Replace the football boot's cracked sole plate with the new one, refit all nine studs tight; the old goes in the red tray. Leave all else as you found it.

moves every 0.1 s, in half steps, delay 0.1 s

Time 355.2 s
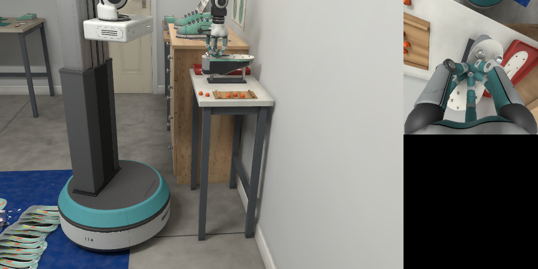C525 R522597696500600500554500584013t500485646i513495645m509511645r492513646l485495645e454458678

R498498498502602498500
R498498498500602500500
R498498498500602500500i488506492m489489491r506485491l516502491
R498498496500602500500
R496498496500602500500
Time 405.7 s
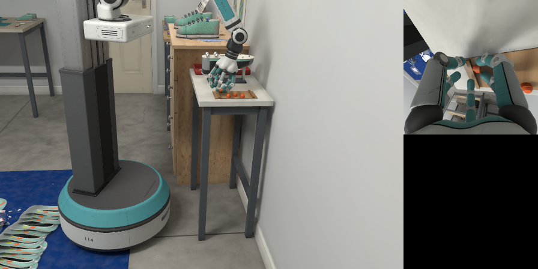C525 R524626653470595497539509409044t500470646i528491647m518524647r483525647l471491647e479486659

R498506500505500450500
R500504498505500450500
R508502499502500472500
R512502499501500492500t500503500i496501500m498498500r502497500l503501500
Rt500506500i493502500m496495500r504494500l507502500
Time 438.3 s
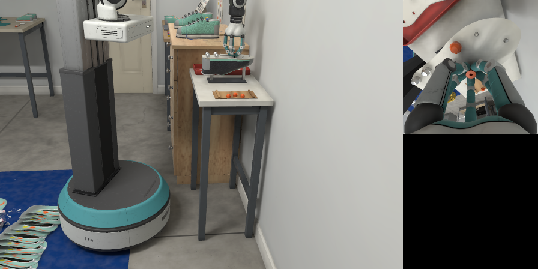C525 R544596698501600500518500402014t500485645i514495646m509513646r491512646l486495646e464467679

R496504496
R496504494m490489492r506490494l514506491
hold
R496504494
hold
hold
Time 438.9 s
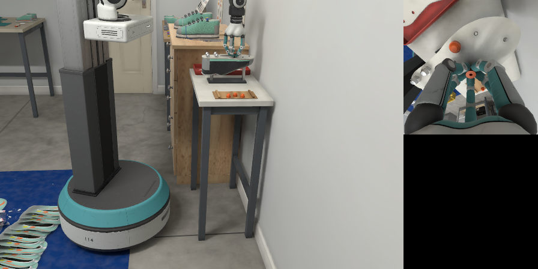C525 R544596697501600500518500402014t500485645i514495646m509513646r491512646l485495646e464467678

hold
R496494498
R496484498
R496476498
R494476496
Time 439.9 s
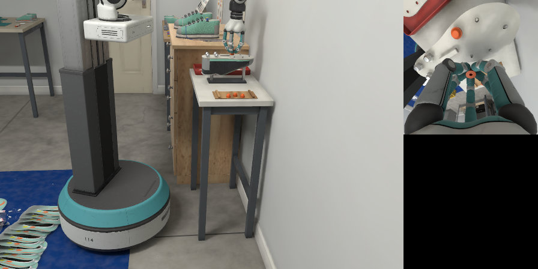C525 R541590692496600500521500402014t500485645i514495646m509513646r491512646l485495646e462465676

R464510417499488518500
R462530413499488520500t500508496m491488491
R462552413501488518500
R464570417501486518500
R463582423501486518500
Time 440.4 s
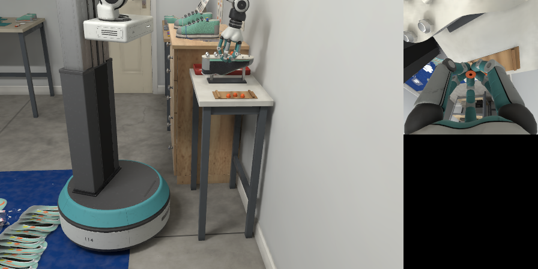C525 R532598669480598498531505405014t500485645i514495646m509513646r491512646l485495646e466467667

R467582432501488514500
R472574440501490512500
R479564458500492506500
R488554475500496502500
R493538487500498500500
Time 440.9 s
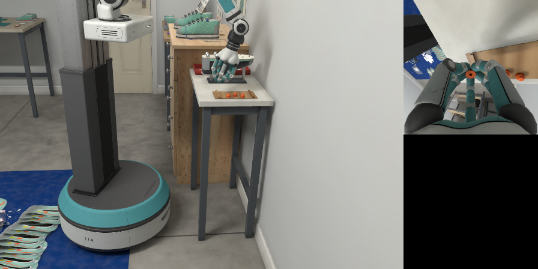C525 R525620654469595497539510409014t500485645i514495646m509513646r491512646l485495646e477482659

R496526494
R496518498
R498516500
R498516500
R498516498t500506497i490502494m494491494r505493495l511504493
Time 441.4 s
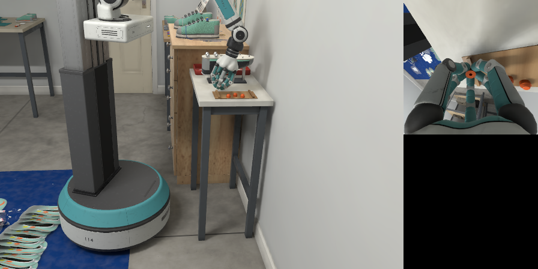C525 R525625653469595497540510409014t500485645i514495646m509513646r491512646l485495646e479485659

Rt500502499i496501498m498497498r502497498l504501498
Rt500499500i501500500m500501500r500501500l499500500
R496500500
Rt500499500m500501500r499501500
Ri500500499l499500500
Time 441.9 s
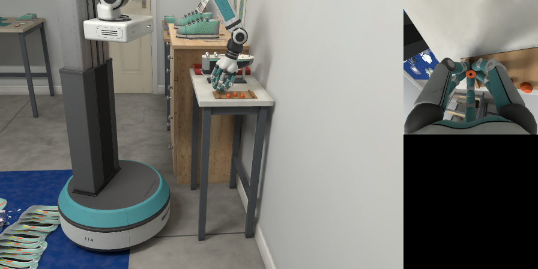C525 R524626653469595497540510409018t500483646i516495646m510514646r490513646l484495646e479486659

Rt500497500i503499500m502502500r498502500l497499500
Rt500496500i504498500m503503500r498503500l496499500
Rm502503500r498503500
Rt500498500i503499500m502502500r498503500l497499500
Rt500498500m501502500
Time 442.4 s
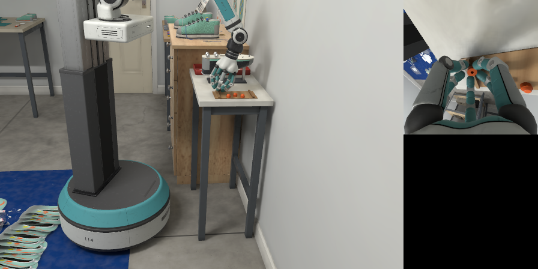C525 R524626653469595497540510409025t500479646i520493646m512517646r488516646l480494646e479486659

Rt500495501i505498501m503504501r497505501l495498501
Rt500492501i508497501m505507501r495507501l492497501
hold
Rt500496500l496499500
hold
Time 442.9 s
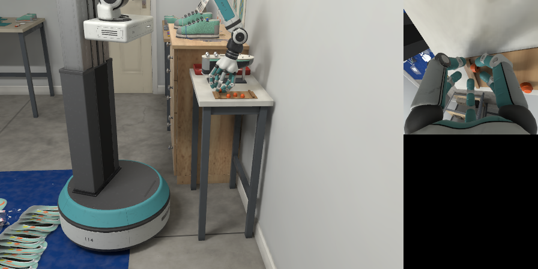C525 R524626653469595497540510409042t500471647i527491647m517524647r483523647l472491647e479486659

Ri501500500
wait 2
R498500498
R498500498500500494500
R498502498504500474500
R498504500505500450500
R500504500505500450500
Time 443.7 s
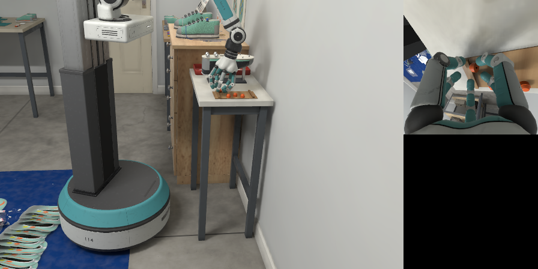C525 R525627653477597498540507409044t500470647i529491647m518525647r482524647l471491647e478483658

R506502498502500472500
R512502499t500503500i497501500m498497500r502497500l503501500
R508502501500500498500t500507500i494502500m496494500r504494500l507502500
Rt500510500i491503500m494492500r506492500l510503500
Rt500505500i495502500m496495500r504495500l506502500
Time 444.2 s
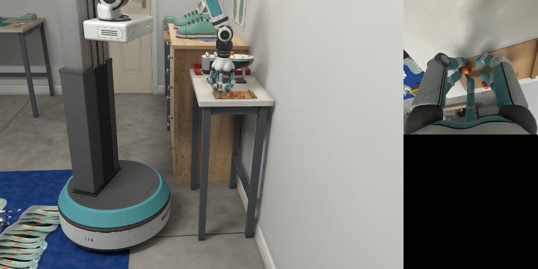C525 R528627654500600499541500409038t500473647i526491647m516522647r484522647l474492647e474477658

Rt500505499i494502499m496495499r504495499l506502499
Rt500502499i497501498m498497498r502497498
Rt500505497i493502496m495493496r505494496l508502496
Rt500508496i489504494m493490494r507490494l512504494
Rt500509496i488504494m492489493r508489493l513504493
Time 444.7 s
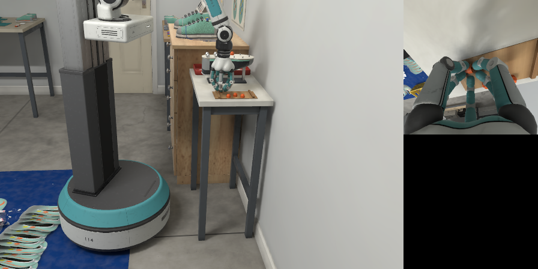C525 R528627654500600500541500409020t500482645i518494645m510514645r490514645l484495646e473477657

Rm495493495r505493495l508503495
R500500498
R504502498t500499500i499500500m499499499r501500500l502501499
R506502498t500498502i502499502m501501501r499502502l499500501
R508502501t500498501
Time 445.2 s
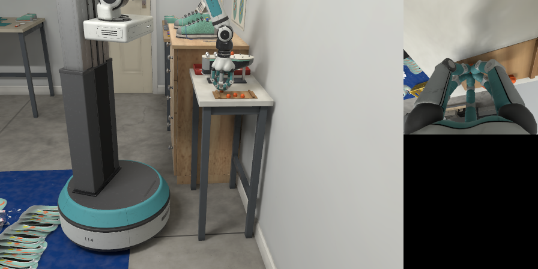C525 R528627654500600500541500409007t500487643i511496642m507509642r494508642l489496643e474477657

R512504501i501500500
R514506501m499500500
R512508499t500501500i498501499m498498499r501499499l502501500
R512508499t500502500i497501499m497497499r502498499l504502499
Rt500503499i496502499m497496498r502497498l506503498
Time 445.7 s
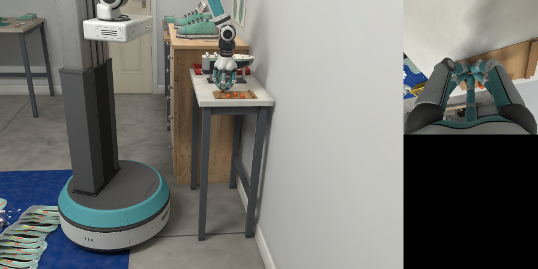C525 R531626654499600500541500409010t500486644i512496643m508510643r493509643l487495643e474478658

R508510501t500504498i496502498m497496497r503496497l508504496
Rt500495503i506499504m504505504r496506504l493498505
R496500498500500500500m504506504r496506504l492498506
Rl491497506
Ri502499501l493498504
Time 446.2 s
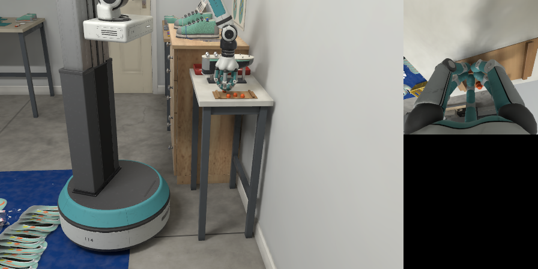C525 R532626654499600499541500409015t500484646i515495646m509512646r491512646l486495645e475478658

Rm500501500l496499502
Rl498500501
Rl503501499
R500502500500500498500t500497500i503499500m502503500r498503500l500500498
R502504500502500496500t500495500i505498500m503504500r497505500l498499498
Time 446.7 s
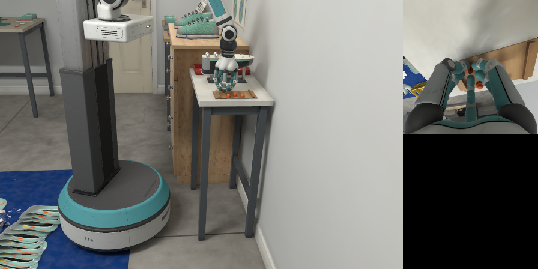C525 R532627654499600499541500409019t500482647i517495647m510514647r490514647l480494649e475478658

R502498500m503504500r497504500
R498482498
R498458498
R498438498i501500500
R496438498
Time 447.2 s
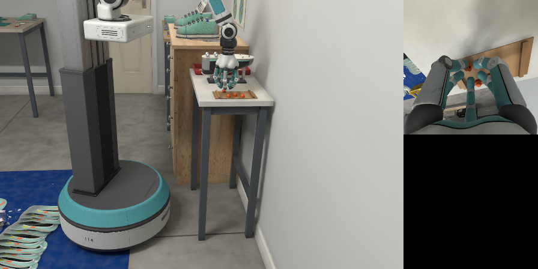C525 R533622654501600500541500409030t500477647i521493647m513519647r487518647l478493647e472475658

R496454498
R498476498
hold
R498500500
hold
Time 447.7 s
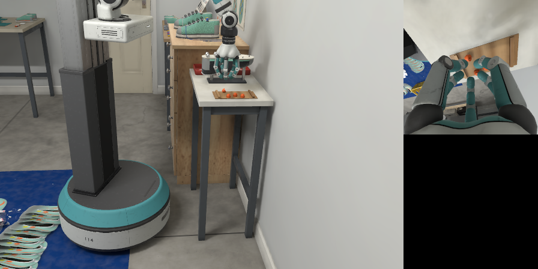C525 R533612654501600500541500409030t500477647i522493647m513519647r487519647l478493647e467469658

Ri499500500m500499500l501500500
R496504498500500504500
R498508498499500510500
R500516500499498512500
R500524502499498514500
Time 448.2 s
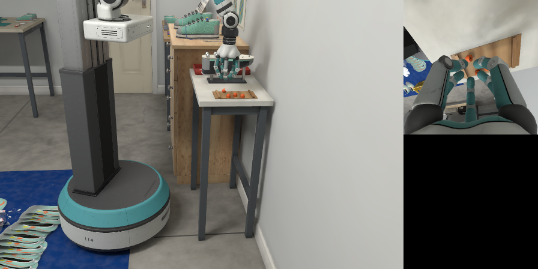C525 R532613654497600500541501409029t500477647i521493647m513518647r487519647l479493647e468471658

R498532502499498514500
R496536500499498514500
R494538500499498512500
R494536500499500512500
R494532498499500510500
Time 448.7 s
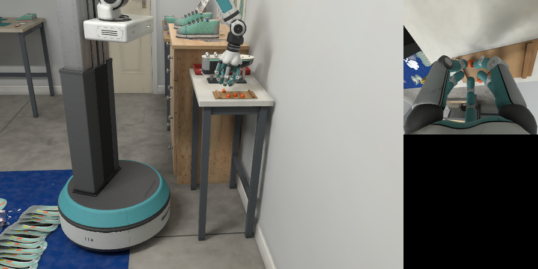C525 R532621655484599499542506410029t500477647i521493647m513518647r487519647l479493647e476480659

R492524497
R492518497
R494514498
R496510498
R496508500t500501500
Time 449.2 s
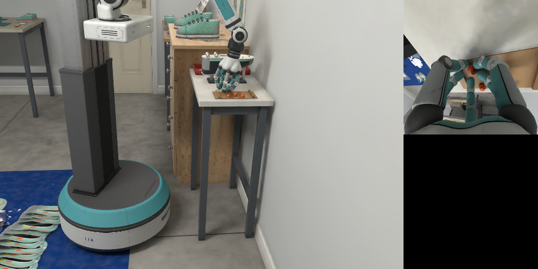C525 R531627655479598498542507410029t500477647i521493647m513518647r487519647l479493647e479485659

R496508500t500505500i496501500m497497500r502497500l504501500
R496508498t500506500i495502500m497496500r504494500l505502500
R498504498t500506500i495502500m497496500r503496500l505502500
Rt500506500i495502500m497496500r503496500l505502500
Ri495502500m497496500r503496500l505502500
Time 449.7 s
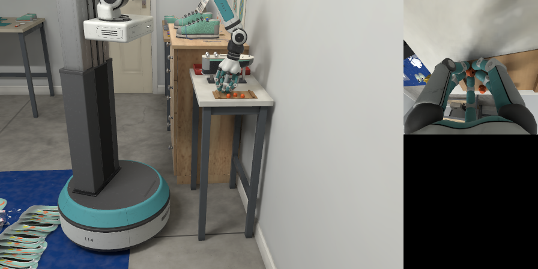C525 R531629655480598498542507410019t500483647i517494647m511515647r489515647l483494647e480486659

Rt500504497i495502497m497495497r504494496l506502496
Rt500508494i490503493m494491493r508489492l512504492
Rt500509494i489503492m493491492l512504492
R496498498t500509495i488503493m492491493r508488492l512504493
R496496500t500510494i488503493r508487491l513504492
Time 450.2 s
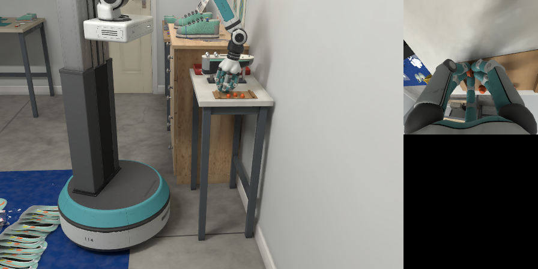C525 R531629655480598498542507410014t500485646i514496645m509511645r491514646l485495646e480486659

R498494500i489502494m493494495
R498494498
Rm492494495
Rr507487491
Ri489501494
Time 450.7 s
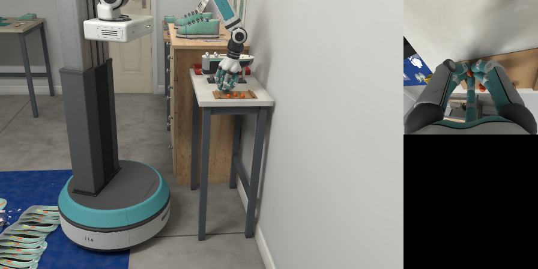C525 R531628655480598498542507410013t500485646i513496645m509510645r491513646l486495646e479485659

hold
R498494500
R500484500
R502478500
R502476498m491495495r507486491l513504492
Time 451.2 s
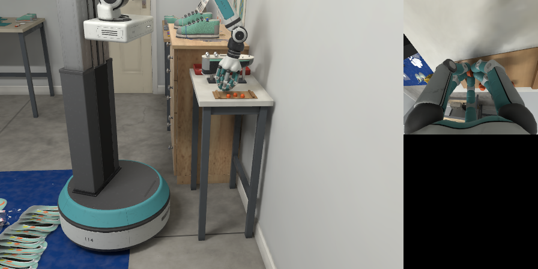C525 R531626655480598498542507410013t500485646i513496645m509510645r491513646l486495646e478484659

R502480498500500502500
R500482498500500504500
R494482498500500504500i489500494l513505492
R486478497500502504500
R476482494500502506500
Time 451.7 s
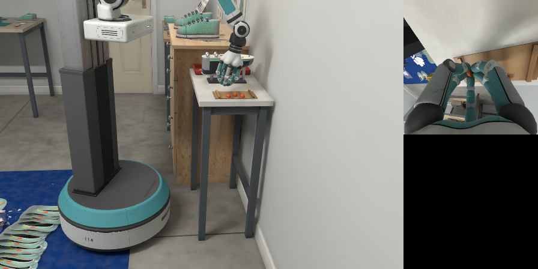C525 R532620655478597498542508410013t500485646i513496645m508511645r491513646l486495646e477481659

R467494492498502506500
R468510492498502506500i490499495m492496496
R478524496500502506500
R488528497500500506500
R494522498500500506500
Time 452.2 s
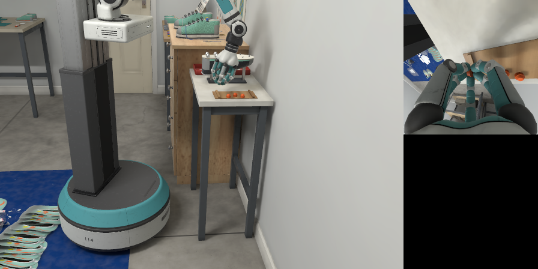C525 R525620653472596497540509409013t500485646i513496645m508511645r491513646l486495646e476480659

R496516500
R498516500
R498516500
R496516498i491500496m493496496
R498512498t500505497i495499498m496498498r504493496l507503496
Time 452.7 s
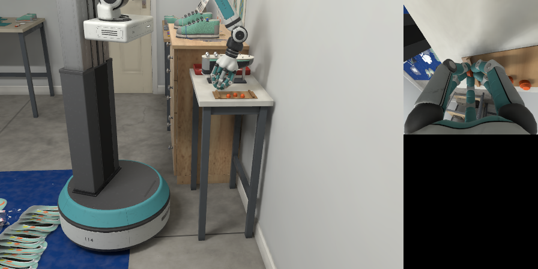C525 R525625653470595497539510409013t500485646i513496645m508511645r491513646l486495646e479485659

Rt500499500i500500499m499500500r500500501l500500501
Ri500500499m500501500r500501500l499500500
Ri501500500m500501500r500500499
Rt500500499m500501500r500500499l500500499
Rt500499500i501499500m501502500r499501499l499500499
